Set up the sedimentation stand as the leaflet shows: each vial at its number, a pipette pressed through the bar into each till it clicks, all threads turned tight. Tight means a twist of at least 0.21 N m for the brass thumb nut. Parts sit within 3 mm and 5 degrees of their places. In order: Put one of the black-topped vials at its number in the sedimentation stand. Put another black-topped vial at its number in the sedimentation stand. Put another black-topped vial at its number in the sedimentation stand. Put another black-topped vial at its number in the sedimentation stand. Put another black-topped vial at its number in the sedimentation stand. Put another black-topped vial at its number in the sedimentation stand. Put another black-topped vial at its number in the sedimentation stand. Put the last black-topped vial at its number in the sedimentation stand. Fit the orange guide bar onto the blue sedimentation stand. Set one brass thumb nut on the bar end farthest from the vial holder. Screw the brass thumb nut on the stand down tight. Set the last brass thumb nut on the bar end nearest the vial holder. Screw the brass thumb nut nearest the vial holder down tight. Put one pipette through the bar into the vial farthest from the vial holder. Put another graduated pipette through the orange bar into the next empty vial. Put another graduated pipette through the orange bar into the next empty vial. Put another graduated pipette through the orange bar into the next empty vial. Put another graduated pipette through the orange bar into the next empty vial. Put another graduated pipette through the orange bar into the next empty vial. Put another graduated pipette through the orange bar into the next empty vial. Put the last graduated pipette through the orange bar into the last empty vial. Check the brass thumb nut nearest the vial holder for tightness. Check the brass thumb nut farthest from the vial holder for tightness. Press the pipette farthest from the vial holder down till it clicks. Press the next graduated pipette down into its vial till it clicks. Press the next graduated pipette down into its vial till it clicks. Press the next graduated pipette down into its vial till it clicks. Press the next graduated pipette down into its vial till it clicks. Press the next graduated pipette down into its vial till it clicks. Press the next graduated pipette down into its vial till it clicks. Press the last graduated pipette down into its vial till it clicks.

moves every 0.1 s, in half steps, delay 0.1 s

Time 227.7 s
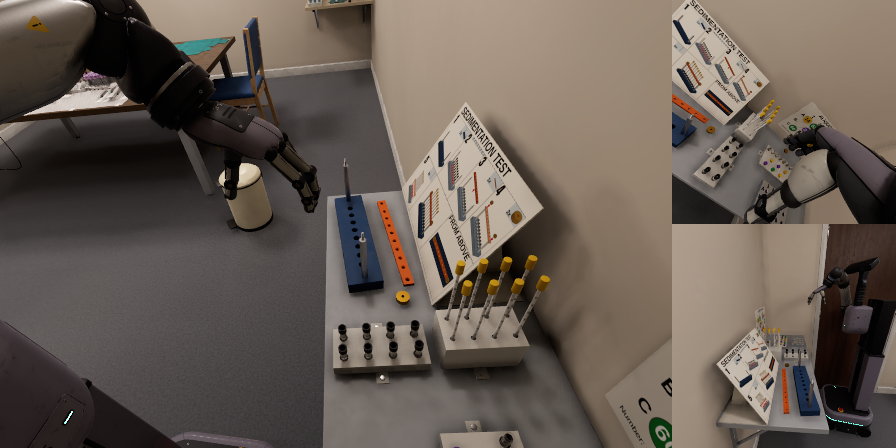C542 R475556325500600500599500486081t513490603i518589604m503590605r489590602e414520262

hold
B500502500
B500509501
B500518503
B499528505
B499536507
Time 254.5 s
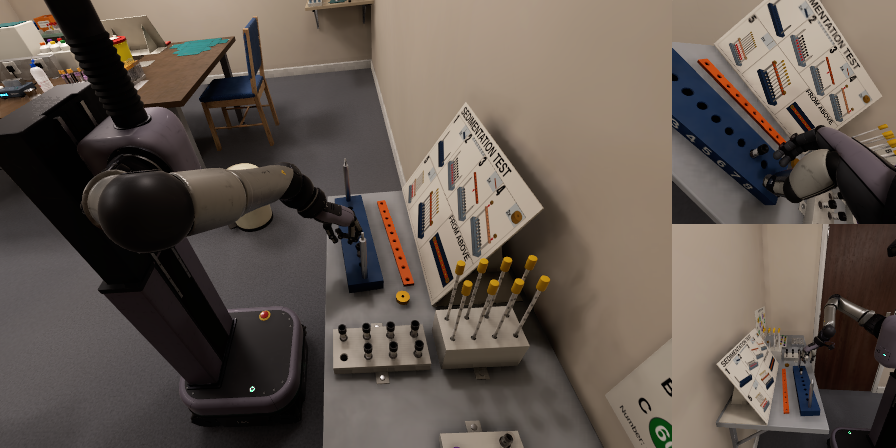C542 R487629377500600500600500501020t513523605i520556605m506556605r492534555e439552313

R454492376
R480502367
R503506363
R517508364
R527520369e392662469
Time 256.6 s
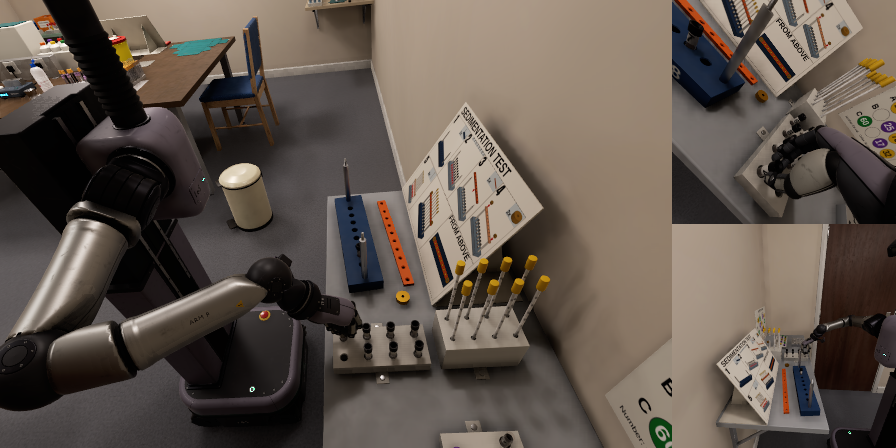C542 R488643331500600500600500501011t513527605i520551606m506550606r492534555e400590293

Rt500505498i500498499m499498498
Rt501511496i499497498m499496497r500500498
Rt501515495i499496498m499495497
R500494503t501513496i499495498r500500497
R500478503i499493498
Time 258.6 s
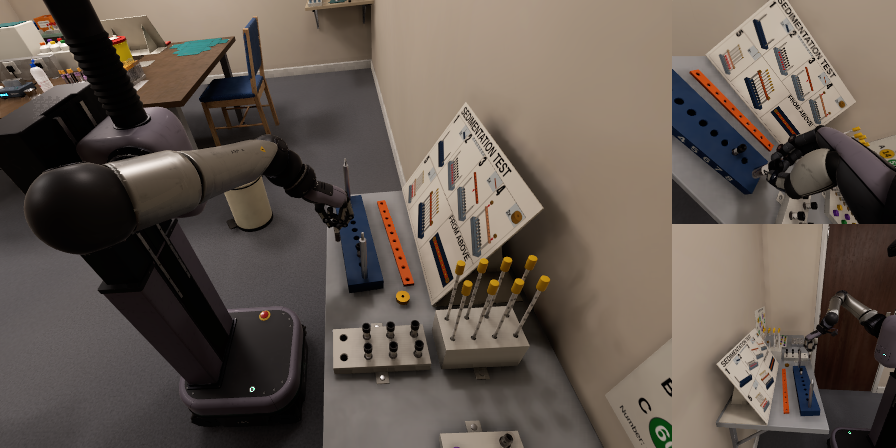C542 R488615379500600499600500500007t512529604i521551605m505547604r492536547e432546312

R539554638
R537566626t502511496i498492497m501497499
R533574606
R527576580
R515568548
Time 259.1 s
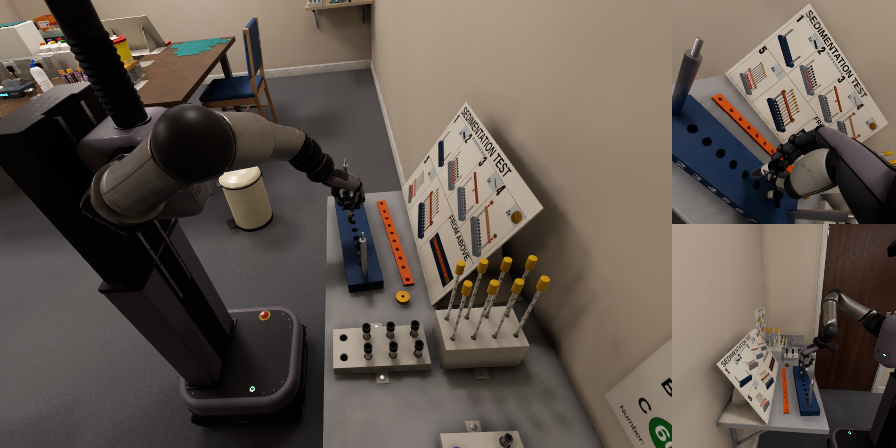C542 R496628404500600499600500501007t512530604i521551605m506548605r492536547e455546340

R508556525e530536529
hold
R500518503
hold
hold
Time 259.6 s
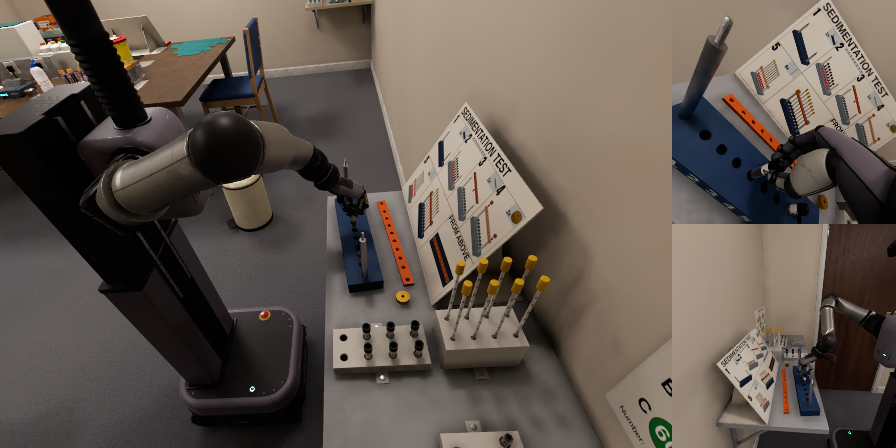C542 R497635407500600500600500501007t512530604i521551605m506548605r492536547e459551344

hold
Rt503511497i498491497m499497499
hold
hold
R500502500
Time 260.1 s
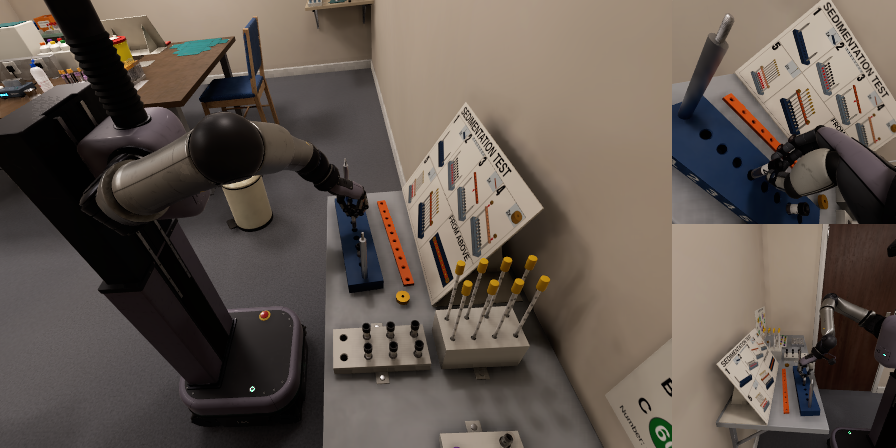C542 R497635407500600500600500501007t513530604i520551605m505547605r492536547e459551344

R502506499
R502510499
R500514500
R498514501
R498516501
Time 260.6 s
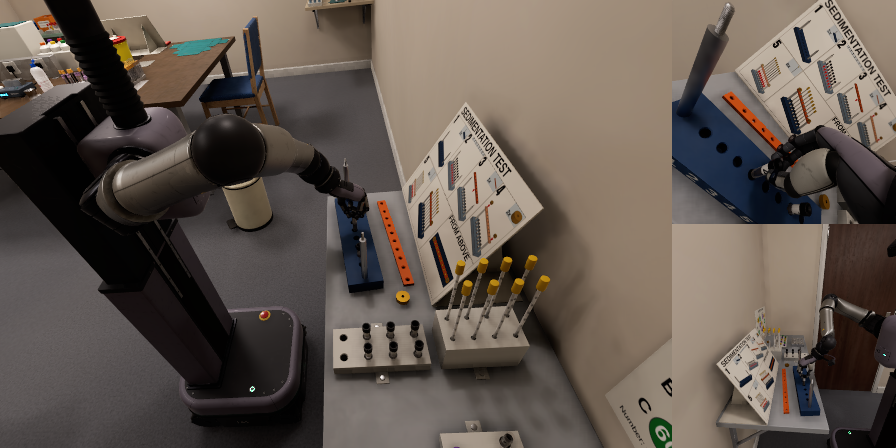C542 R497637406500600500600500501007t513530604i520551605m505547605r492536547e459551344

R497516503
R497516503
R496516501
R496514501t501511496m501498499
R496514501
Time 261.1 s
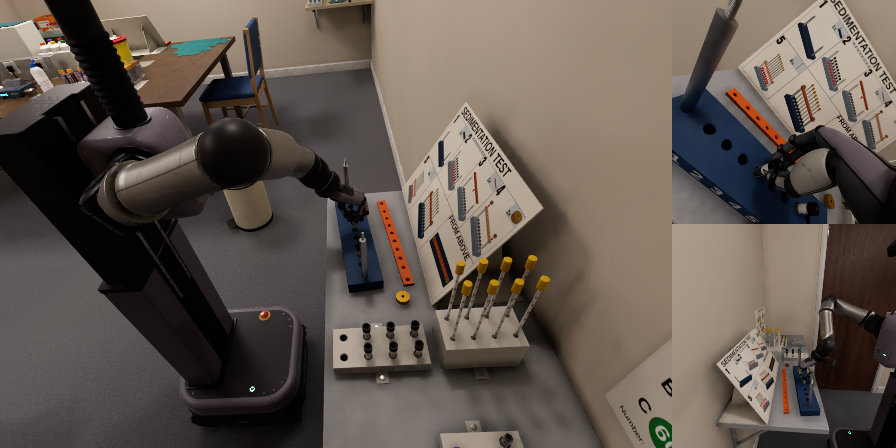C542 R497640407500600500600500501007t513530604i520551605m505547605r492536547e460553345

R496514501
R498514501
hold
hold
hold
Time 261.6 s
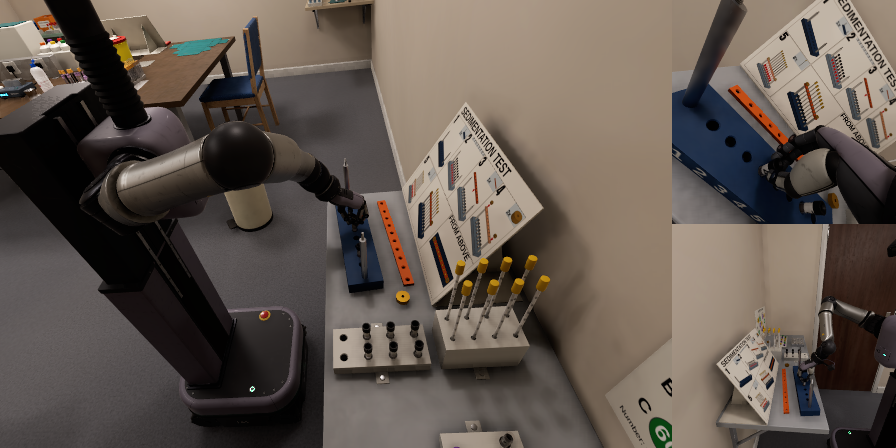C542 R497642407500600500600500501007t513530604i520551605m506548605r492536547e461555346

Rt501508498i498493498m500499500
Rt500503499i499497499
Rt500499500i500501500m500501500
Rt500498500i500502500m500502500
Rt500497500i500503500m500504500
Rt500496500i500504500m500505500
Ri500504500m500505500
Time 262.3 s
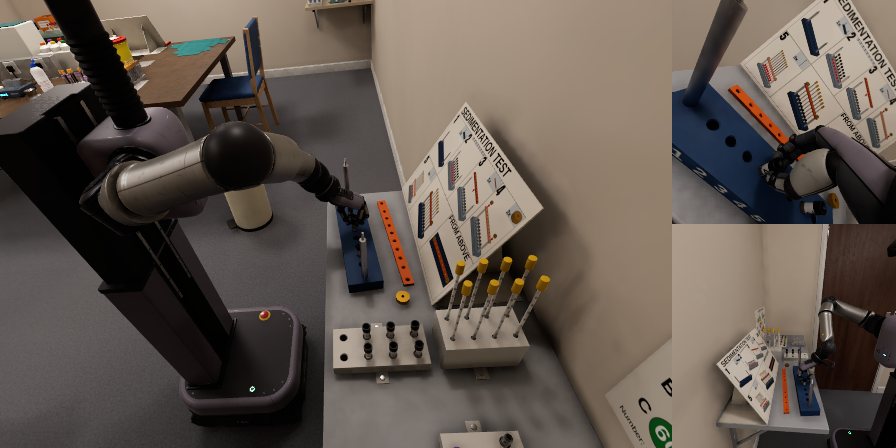C542 R497643407500600500600500501013t513527604i520554605m506550605r492536547e461555346

R498498501t500497500i500502500m500505500r500499503
Rr500498505
Rr500498506
R498494501t500499500r500499505
R497478500r500500504
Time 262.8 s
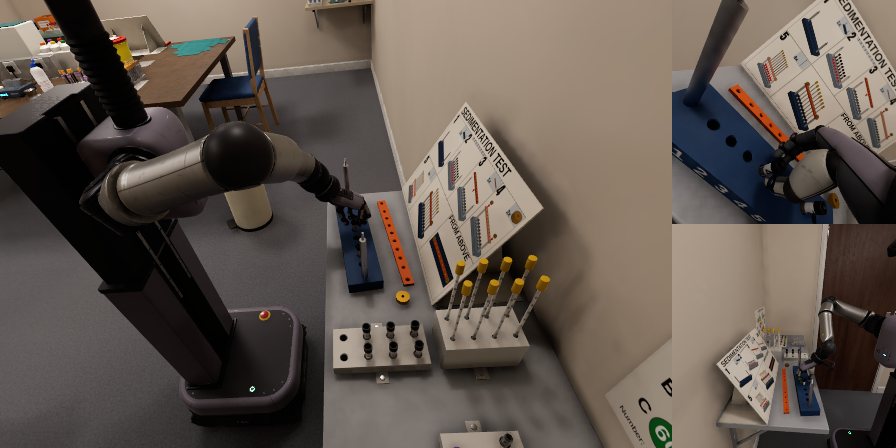C542 R497643407500600500600500501020t513524604i520557605m506556605r492534552e461555346

R495456494
R488432471
R477414443r500500501
R467408412e424450397
R458408391e406460375
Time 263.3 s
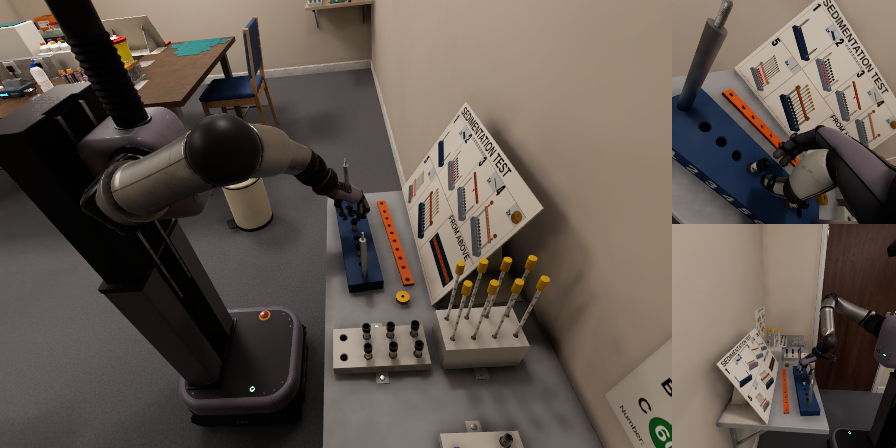C542 R495633402500600500600500501021t513523604i520557605m506556605r492534555e454547337

R454416376e390478363
R453424369e374498360
R458436362e364524361
R468448356e358556366
R485470351e366588378
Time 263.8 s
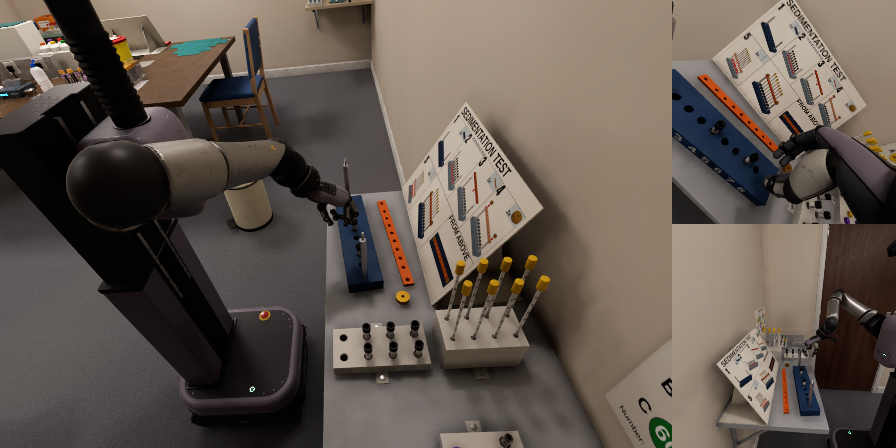C542 R487618377501600500600499501021t513523604i520557605m506556605r492534555e431547310

R504490351e379614396
R522514351e398628419
R533532355e418636441
R540550357
R543566363
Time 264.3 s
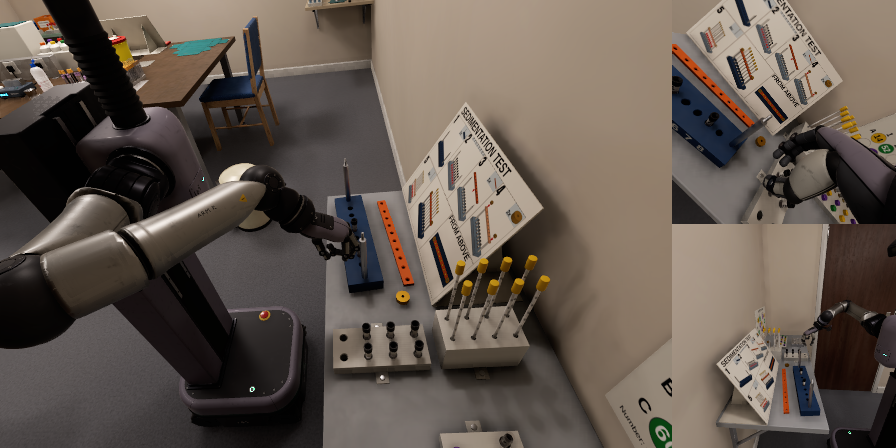C542 R489616352501600501600499501021t513523604i520557605m506556605r492534555e414565296

R545580369
R544590380
R537592399
R528588423
R518576453
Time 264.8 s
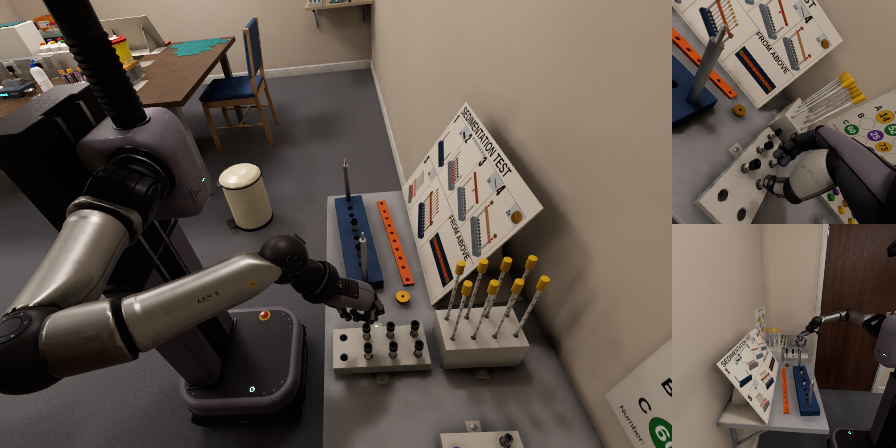C542 R497631328500600500600500501021t513523604i520557605m506556605r492534555e407579293

R509560477
R503540492
hold
hold
hold
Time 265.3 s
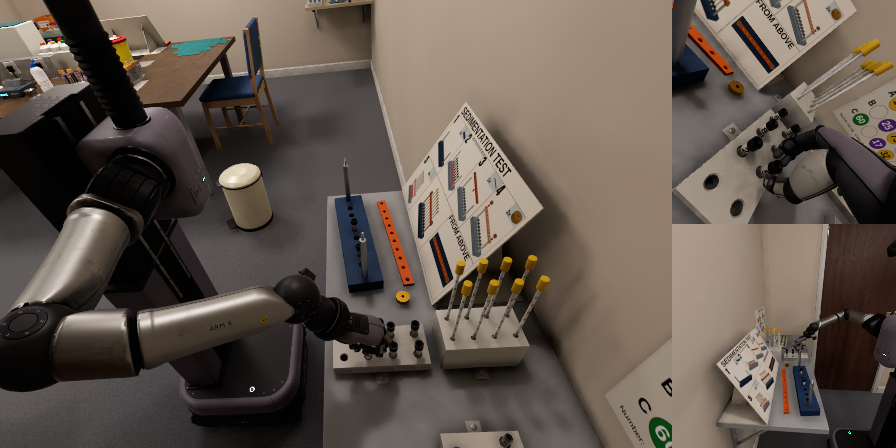C542 R500642321500600500600500501021t513523604i520557605m506556605r492534555e409578293

hold
Rt500503500i500496500m500497500
Rt500504500i500495500m500496500
Ri500495500
Rt500503500i499494500m500496500
Rt500503500i499495500m500496500
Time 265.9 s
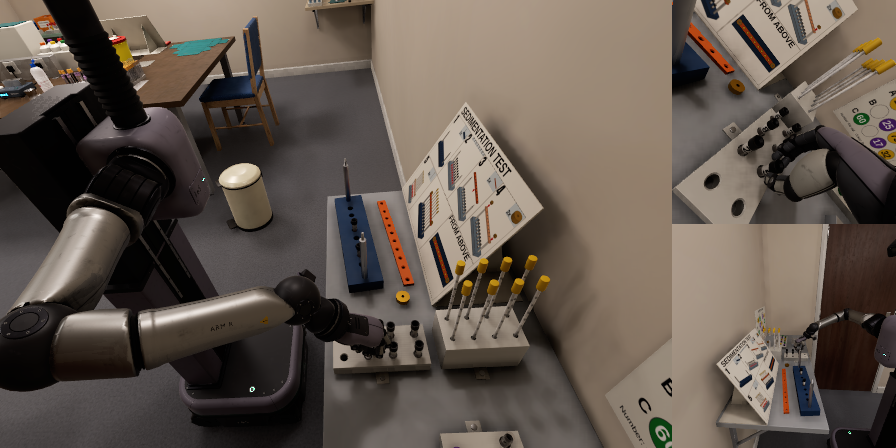C542 R500643321500600500600500501013t513526604i520552605m506552605r492534555e410578293

Rt500501501m500496501
Rt500499500i500500499m500498500
Rt501505498i500497498
Rt501511496i499495498m499498498r500500498
Rt501513496i499494499m499497498
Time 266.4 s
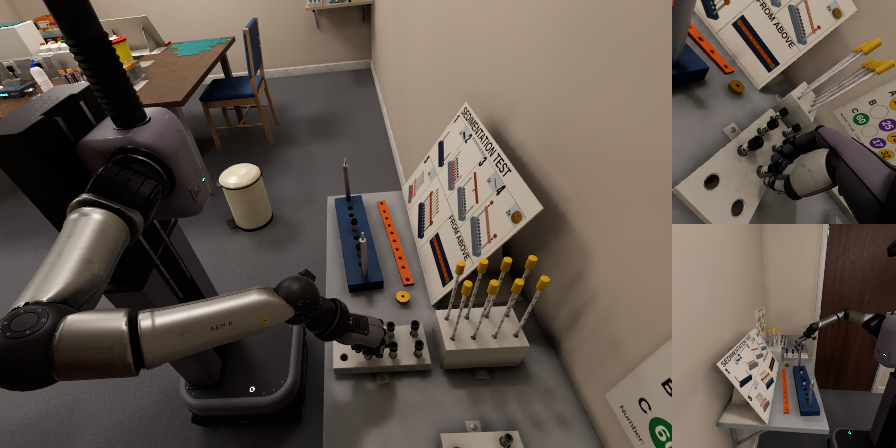C542 R500643321500600500600500501011t513526604i520549605m506550605r492534555e410578293

R500496503t501509498i499495499r500500497
R500480503
R500460503i499494498r500500498
R495438507r500500498
R489422518
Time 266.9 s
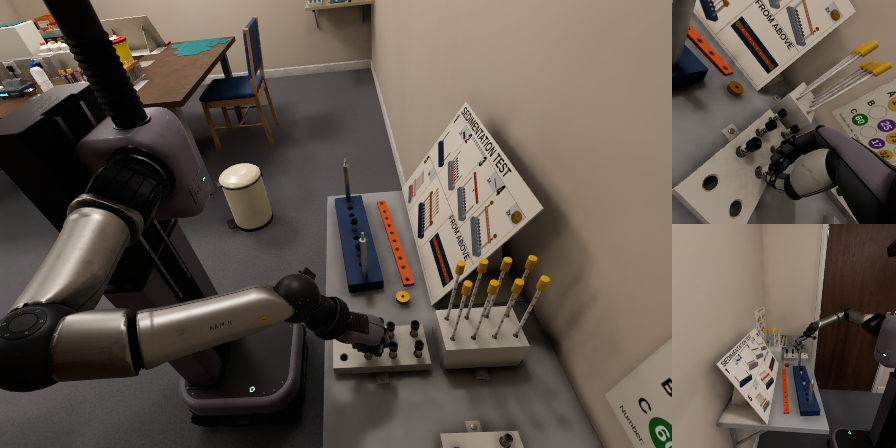C542 R500640321500600500600500501009t512528604i520549606m505550605r492534552e408579293

R476410542t501509497r500500498
R462406570m500496498r500500498
R455412597t501510497i499493498m500495498r500500498
R453424617r500501498
R456440633t502512497i498493498m500494498
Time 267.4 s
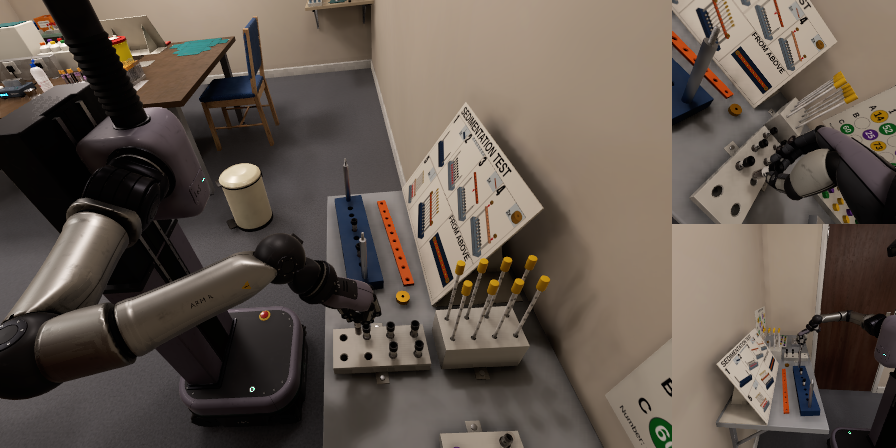C542 R494624332500600500600500501008t512528604i521548605m505550605r492534549e406579293

R461454642
R466466648t503512496r500501499
R475476651e591374556
R484484653i499492497
R497494656
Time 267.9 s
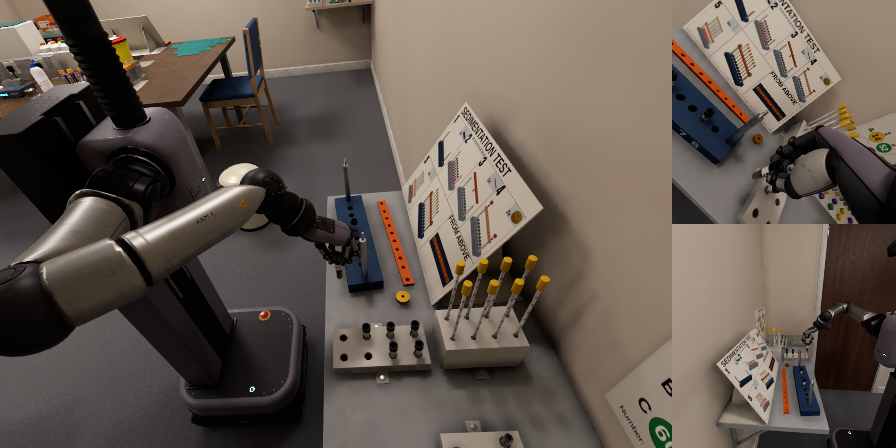C542 R488616355501600499600499501008t512529604i520549606m505550605r492535547e416562297

R513510653
R526528649
R538552639e625470630
R543570629e620500627
R543580611
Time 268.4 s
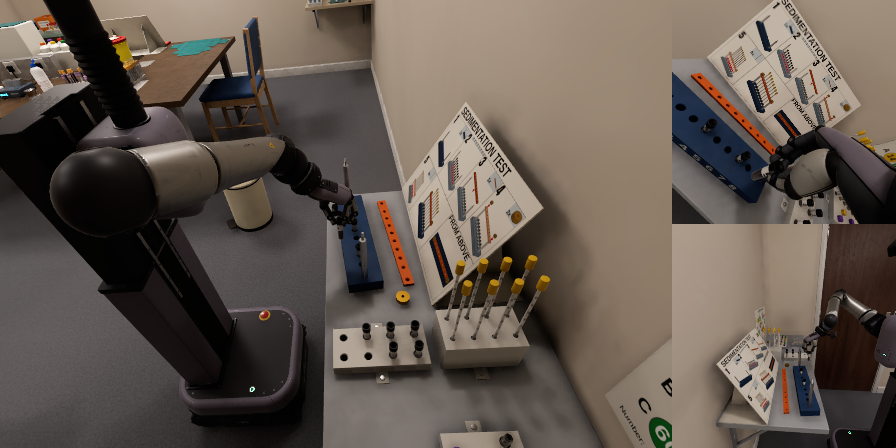C542 R491618383500600499600500500007t512529604i521548606m505549605r492536547e439544319

R539582591
R527574562
R516560537
R506540516
hold
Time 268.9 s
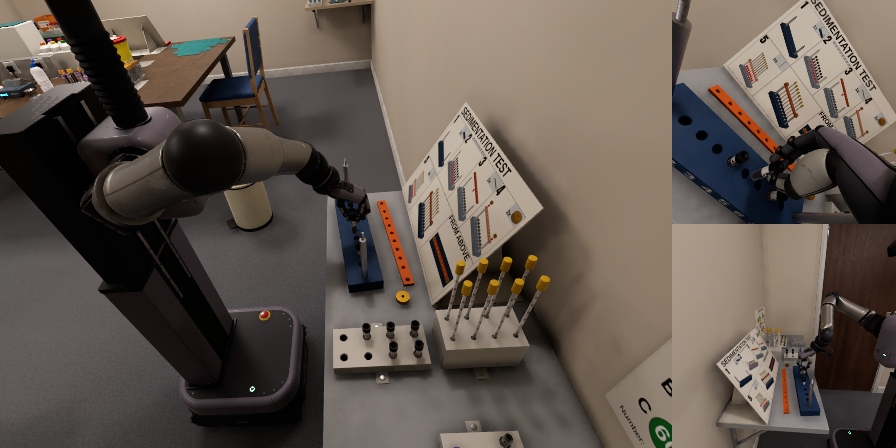C542 R497632399500600500600500501007t512529604i521548606m505549605r492536547e455549336

hold
hold
Rt504512496i497492497m500494497r499501499
hold
hold
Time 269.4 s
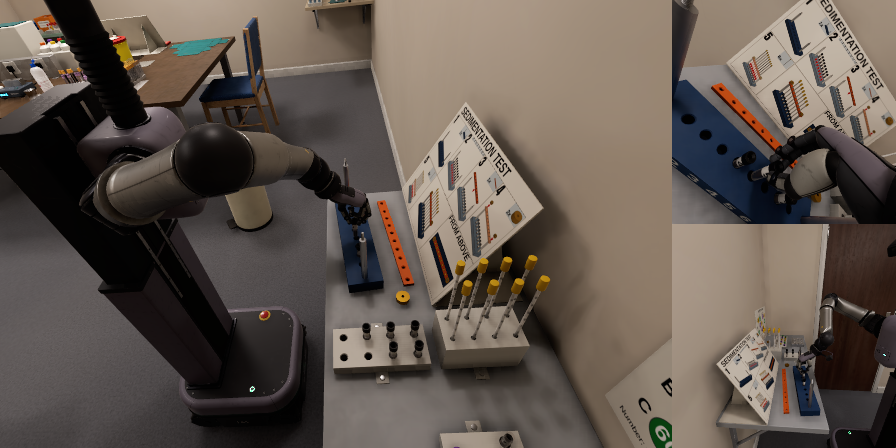C542 R498635399500600500600500501007t512529604i520548606m505549605r491536547e456551338

hold
R501500502
R503502503
R504506505
R502510506
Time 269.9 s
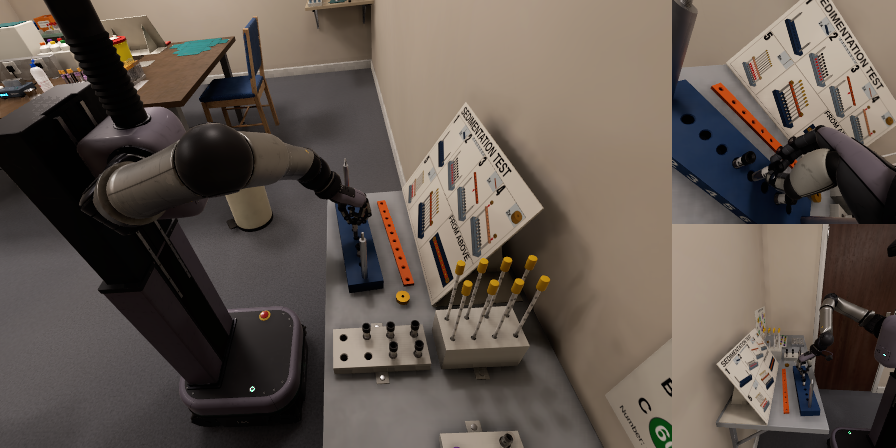C542 R498635399500600500600500501008t513528604i520548606m505549605r491537546e457551338

R501514504
R500516503
R498516501
R497514500
R497514500
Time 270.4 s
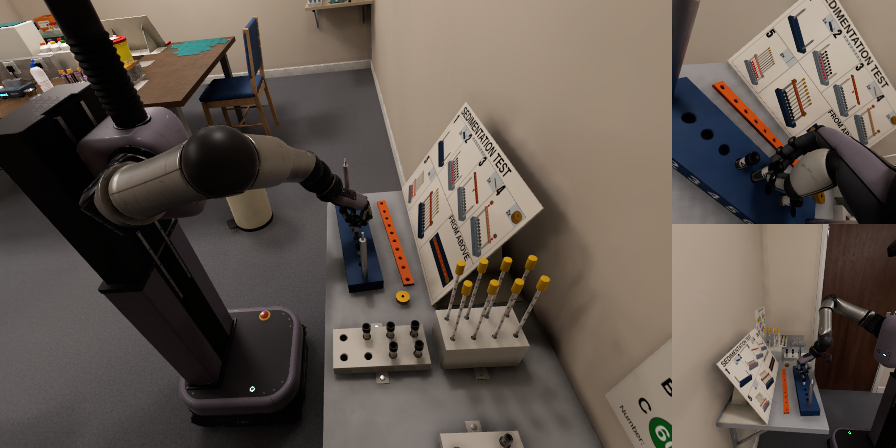C542 R498638400500600500600500501008t513528604i520548606m505549605r491537546e458552339

R496516501
R496516501
R497516500
R497514500
R498510501
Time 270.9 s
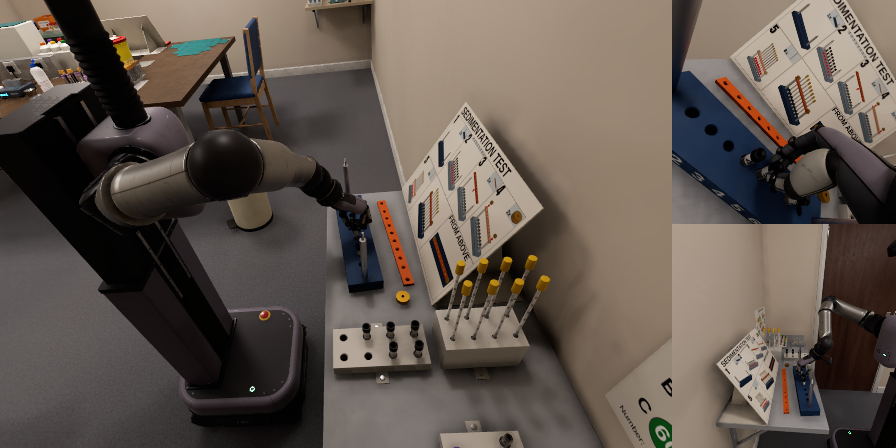C542 R498641400500600500600500501008t513528604i520548606m505549605r491537546e459554339

R498506501
Rt502512496i499492497m500495498
hold
hold
Rt501507498i499496499m500497499
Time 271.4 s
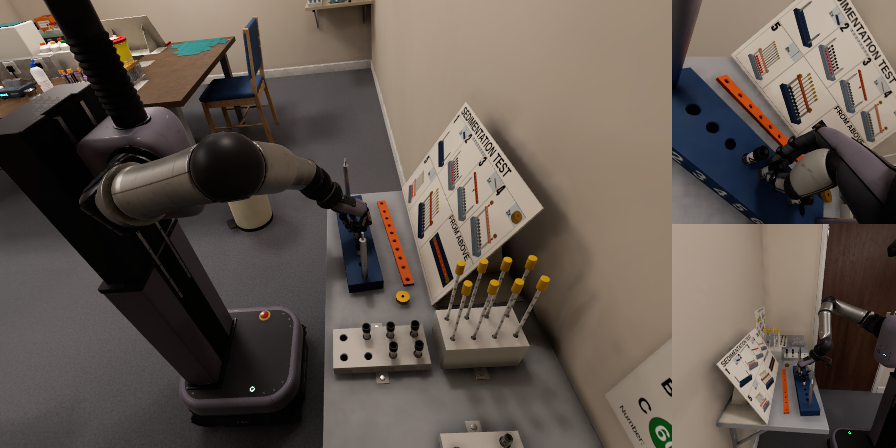C542 R498642400500600500600500501007t513528604i521548606m506549605r491537546e459555339

Rt500501500i499499500m500499500
Rt500499500i499501500m500501500
Rt500498500i499503500m500503500
Rt501497500i500504500m500504500
Rt501496500i500507500m500505500r500499501
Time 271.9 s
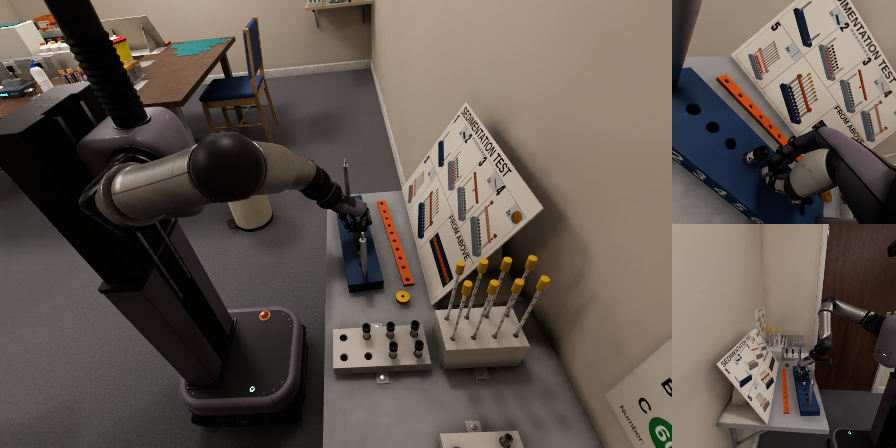C542 R498642400500600500600500501012t512526604i520550606m506551605r491537546e459555339

Rt500496500m500504500r500498505
Rt500498500r501498505
Rr501498506
Rr500499505
R498492501r500500504
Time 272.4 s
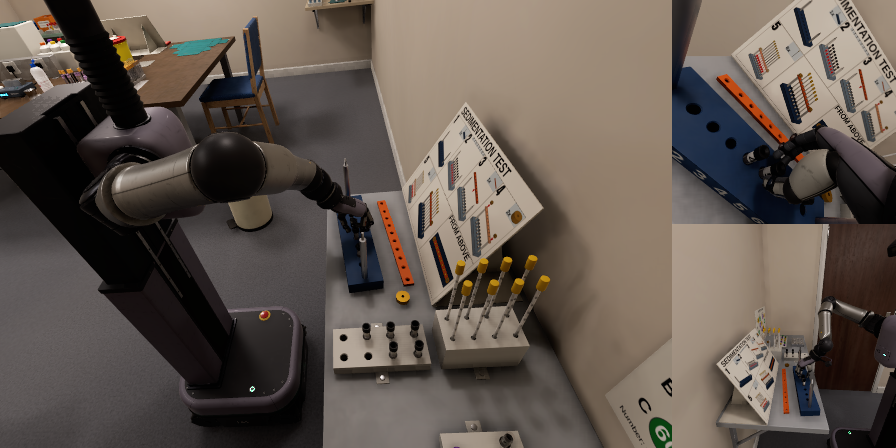C542 R498642400500600500600500501021t513522604i520556606m506556605r492534551e459555339

R498474501
R502450493r500500501
R507422478e465462462
R510402457
R513388439
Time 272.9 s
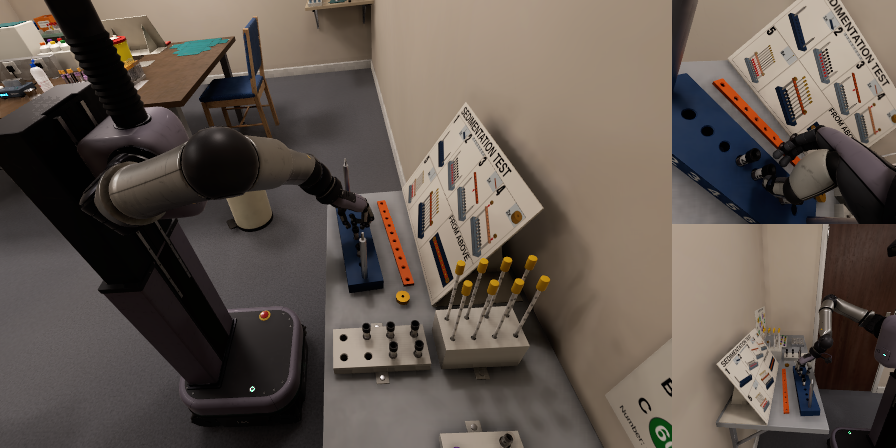C542 R499635398500600500600500501021t513522604i520557606m506556605r491534555e455550335

R514384422
R514386409
R511394396e409488407
R509408384e409508404
R505432374
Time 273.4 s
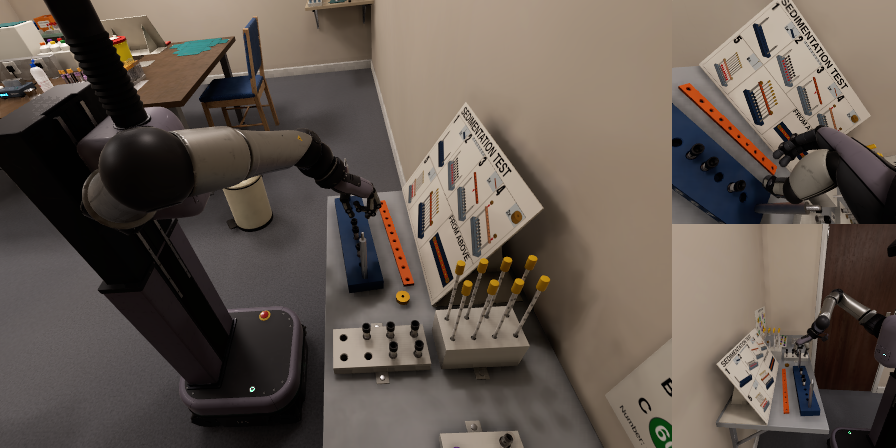C542 R501614382500600500600500501021t513522604i520557606m506556605r491534555e439545319

R504464364
R502502361
R500538365
R497566374
R493588385
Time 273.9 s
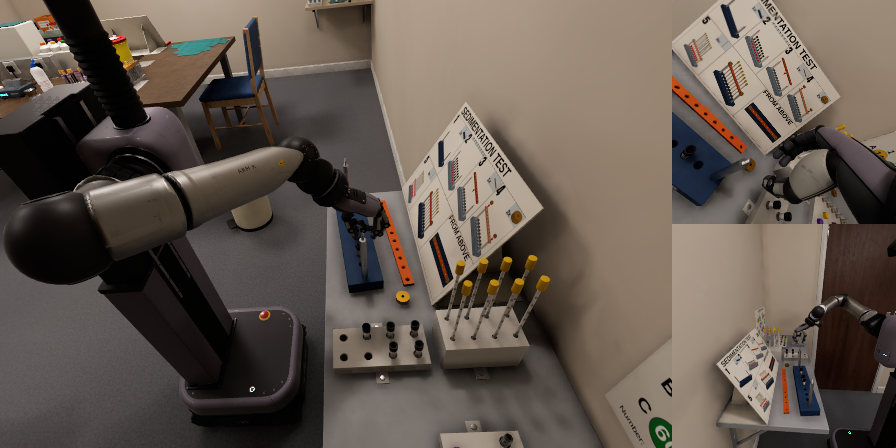C542 R502610359500600500600500501021t513522604i520557606m506556605r491534555e426552305

R490600393e444592450
R486610401e450592461
R487610411
R487602430
R491588450
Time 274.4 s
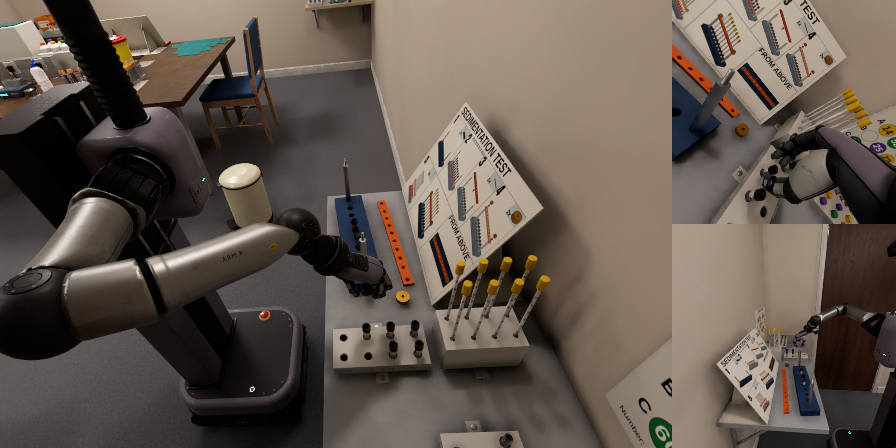C542 R501630336500600500600500501021t513522604i520557606m506556605r491534555e415571295

R494570471
R497552487
R497532497
hold
hold
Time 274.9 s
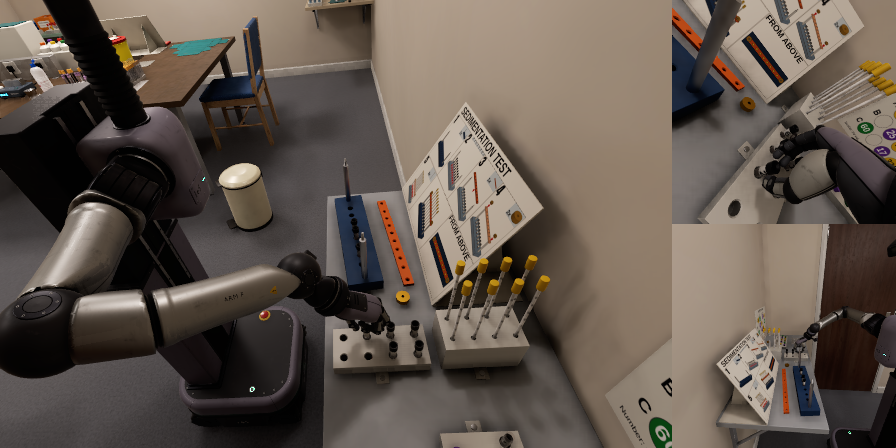C542 R500642331500600500600500501021t513522604i520557606m506556605r491534555e415573295

hold
hold
Rt500503500i500495499m499498500
Rt500505500i500493499m499496500
hold
Rt500504500i500495500m500496500
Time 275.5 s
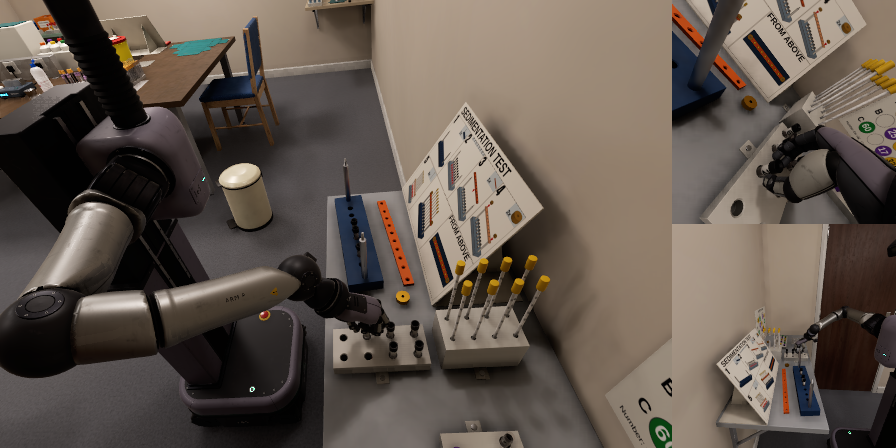C542 R500642331500600500600500501017t513524604i520553605m505554605r491534555e415573295

Rt500504500i500496500m500496500
Rt500499500i500501500m500496500
Rt500499500m500496501
Rt500504499i499497500m500500499
Rt501511497i499494499m500499499r500500499
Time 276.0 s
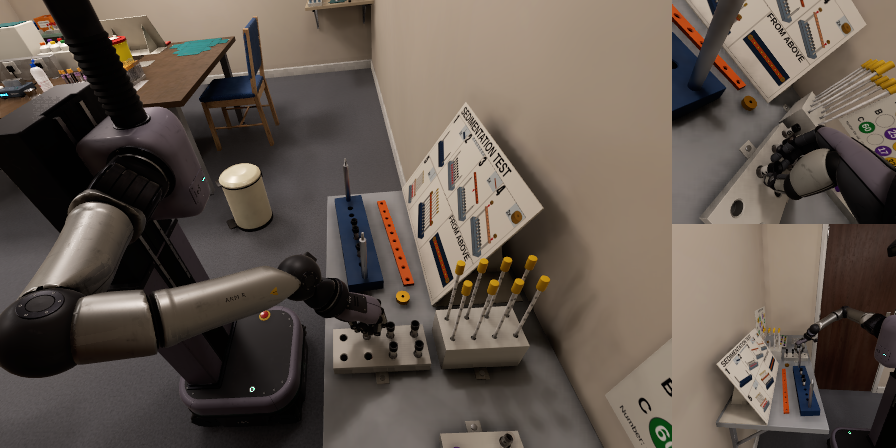C542 R500642331500600500600500501012t513525605i520551605m505549605r491534555e415573295

Rr500500497
R500498503t501510497m500497498
R500484503i499494498m500496498
R500466503r500500498
R497444508r500500498
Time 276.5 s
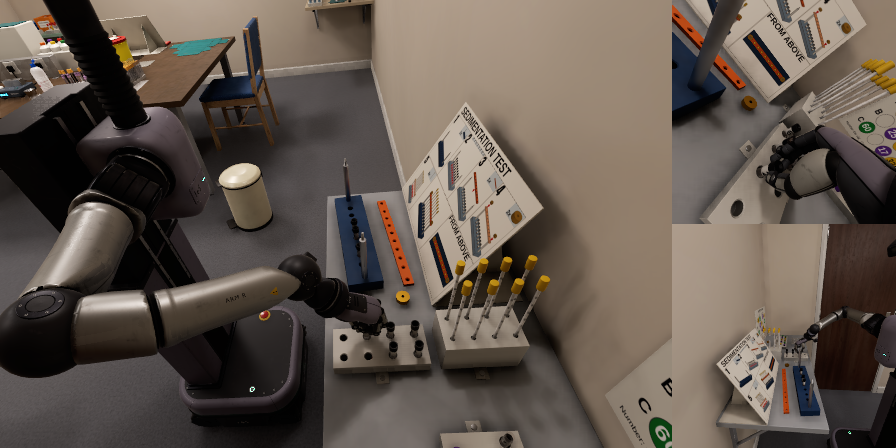C542 R500642331500600500600500501008t512528604i520549606m505550605r491534553e415573295

R492428518r500500498
R480416541
R469408569r500500498
R459410593
R453414611
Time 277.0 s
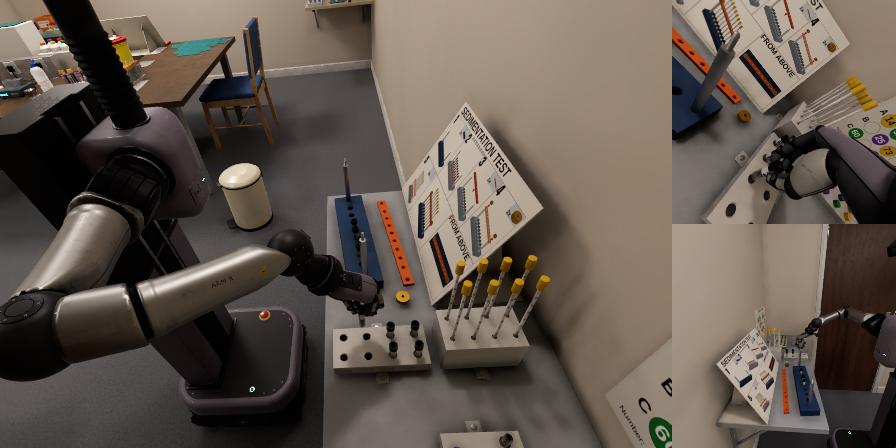C542 R497628337500600500600500501008t512528604i521549606m505550605r492534550e412572294

R451430624t502510497m500496498r500501498
R453444633t503511497i498493497m500495498
R460464640t503512496i498492497
R471480647r500501499e591400575
R485494651e606408596
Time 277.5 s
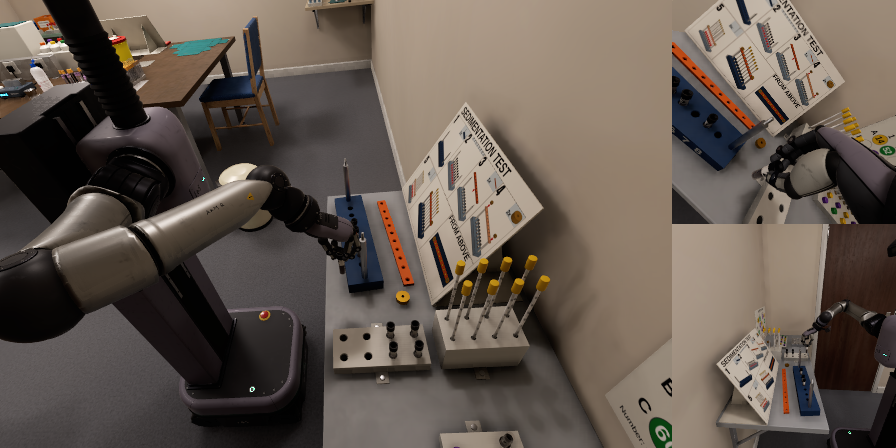C542 R489616361501600499600499501008t512529604i520549605m505549604r491535548e423555302

R500506653r500501499e616422614
R514514654e618438628
R524520654e613458637
R528526652
R528528652
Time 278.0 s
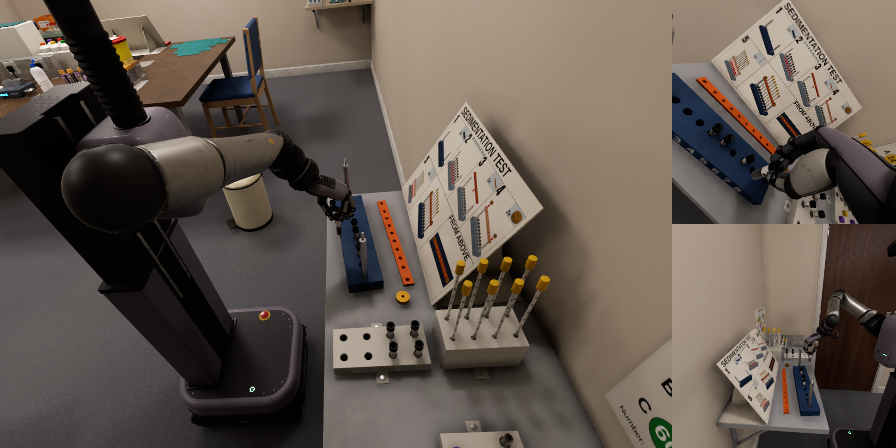C542 R489617386500600499600500500007t512529604i521549605m505549605r491536547e441544320

R526534649
R523542646e572520641
R517556628e563536625
R512570603
R508570567
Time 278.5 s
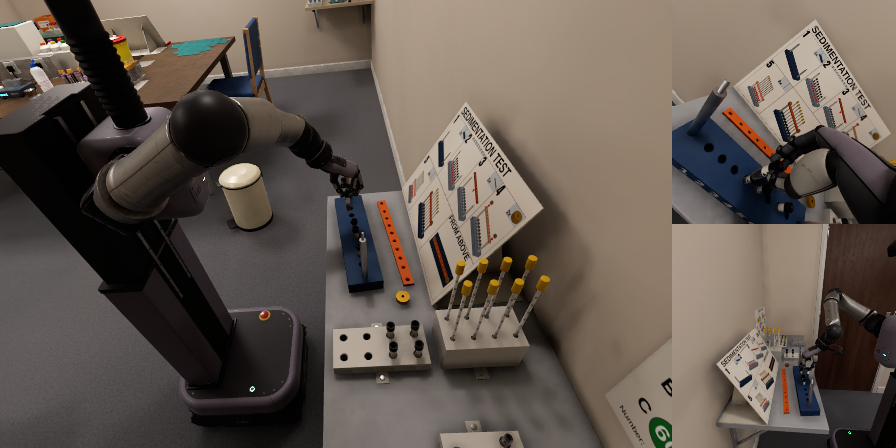C542 R494624413500600499600500501007t512529604i521549605m505549605r491536547e456545347

R503562537
R500542516t503508498i498494498m500497499
R498524507
hold
hold
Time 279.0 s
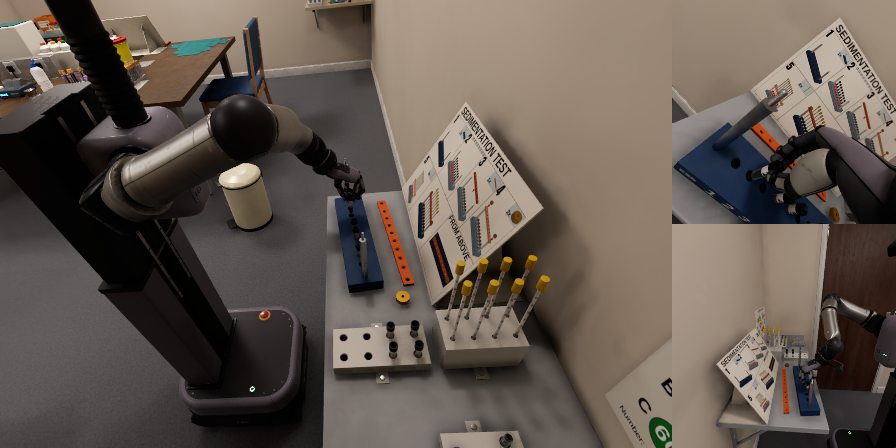C542 R495635422500600500600500501008t513528604i520549606m505549605r491536547e462551358

hold
hold
hold
hold
R499498498
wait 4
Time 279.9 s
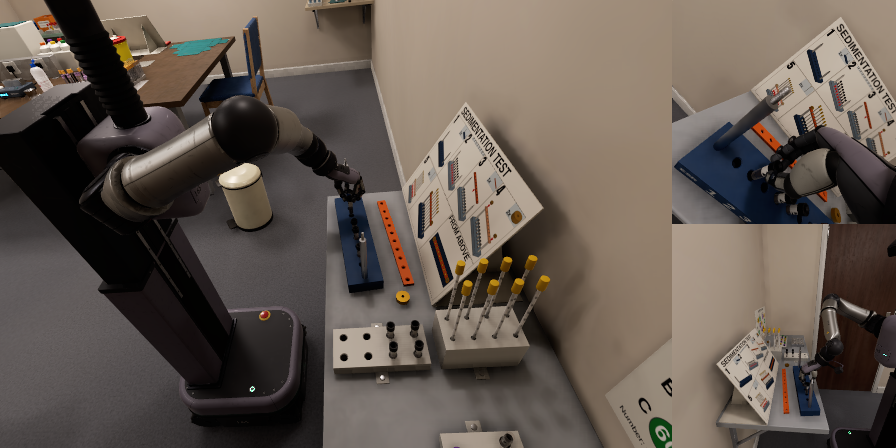C542 R495635422500600500600500501008t513528604i520549606m505549605r491536547e462551358

R498500501
R500502503
R500504503
R500508503
R500512503
R498514501
R498516501
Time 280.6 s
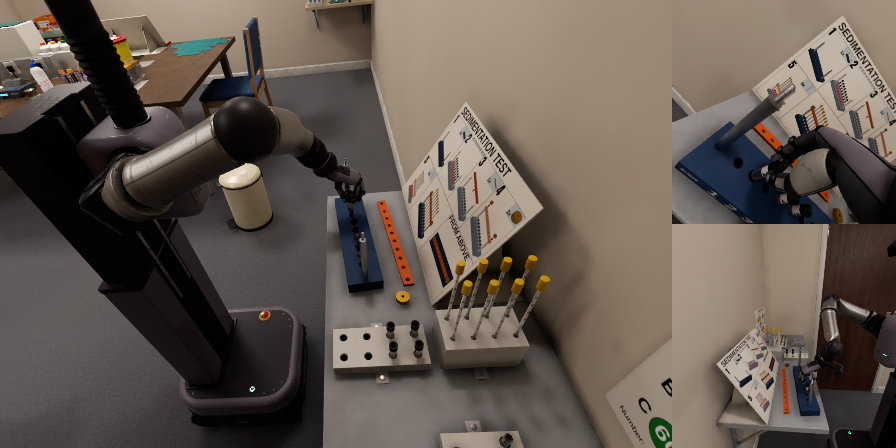C542 R496637422500600500600500501008t513528604i520549606m505549605r491536547e462552358

R497516500t501508498
R497516500
R497516500
R497516500
R498514501
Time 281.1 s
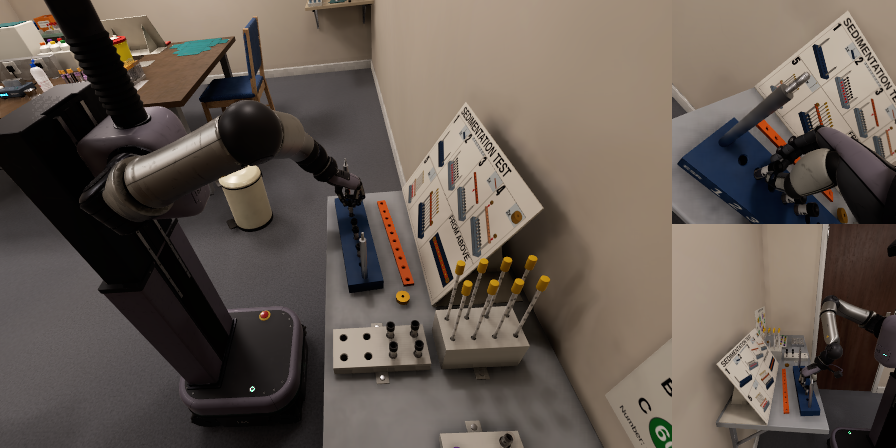C542 R495640422500600500600500501008t513528605i520549606m505549605r491536547e463553359

R498514501
R498512501
hold
hold
hold
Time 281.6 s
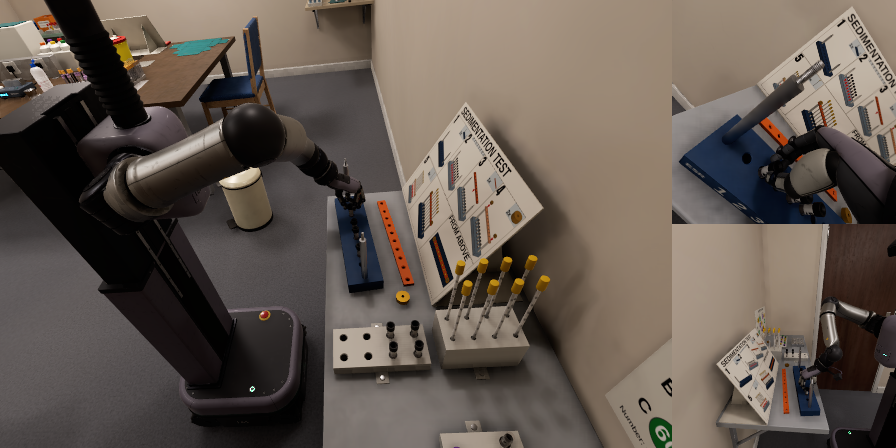C542 R495642422500600500600500501008t513528605i520549606m505549605r491536547e463555360

Ri499494498m500498499
Rt501503499i500497499m500499500
Rt500499500i500501500m500501500
Rt500498500i500502500m500502500
Rt500497500i499503500m500503500
Rt500496500i499504500m500504500
Rt500496500i500506500m500505500r500499503
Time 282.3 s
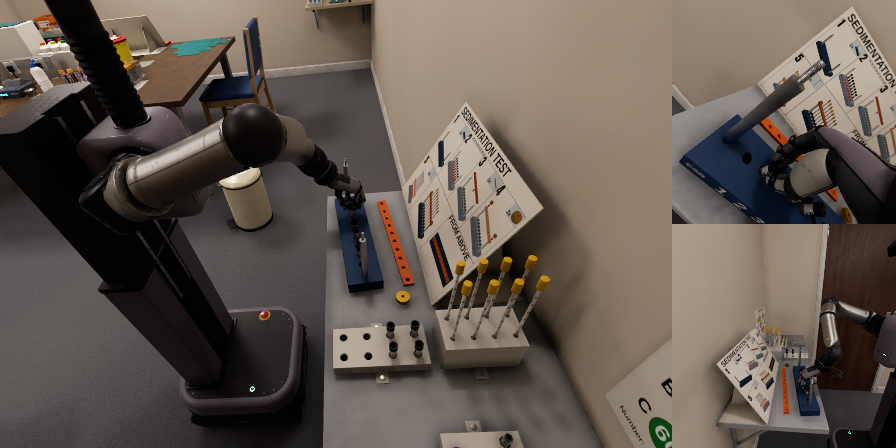C542 R495642422500600500600500501014t512525605i520551606m505552605r491536547e463555360

Rt500498500r500499504
Ri500503500r500500505
Rr500499505
Rr500499504
R499486498i500499500r500499504
